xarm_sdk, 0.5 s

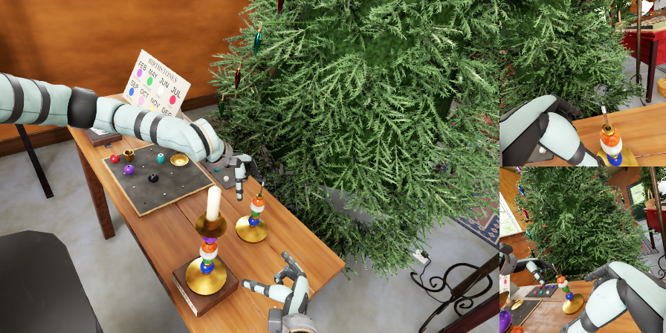R 432 -175 184, 0 93 -37, 100 0 0, 61, tips 13 -11 103, 13 89 104, 5 36 63. L 565 30 157, 16 -44 -88, -94 -34 0, 60, tips 13 10 103, 13 -89 104, 5 -37 62. Base. Camera 172 -323 662, 56 52 -64, 76 -63 15
right.set_servo_cartesian([432.4, -174.7, 183.7, 179.9, -68.1, 89.9])
right.set_gripper_position(638)
right.move_thumb(12.8, -10.6, 103.2)
right.move_index(13.0, 88.8, 103.9)
right.move_middle(4.8, 36.2, 63.1)
left.set_servo_cartesian([565.4, 30.4, 157.3, 179.9, -28.0, -70.2])
left.set_gripper_position(635)
left.move_thumb(13.1, 10.1, 103.4)
left.move_index(12.8, -88.7, 103.9)
left.move_middle(5.2, -36.8, 62.4)
base.move(0.0, 0.0, 0.0)

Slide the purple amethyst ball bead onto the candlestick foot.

right.set_servo_cartesian([432.5, -174.9, 183.7, 179.8, -68.0, 90.0])
right.set_gripper_position(637)
right.move_thumb(12.6, -10.3, 103.3)
right.move_index(13.6, 89.0, 104.2)
right.move_middle(4.8, 36.2, 62.9)
left.set_servo_cartesian([554.1, 59.6, 167.5, 179.8, -28.1, -71.6])
left.set_gripper_position(441)
left.move_thumb(13.0, -2.9, 104.3)
left.move_index(12.8, -74.6, 105.4)
left.move_middle(5.2, -36.7, 61.7)
base.move(0.1, -0.1, 0.0)
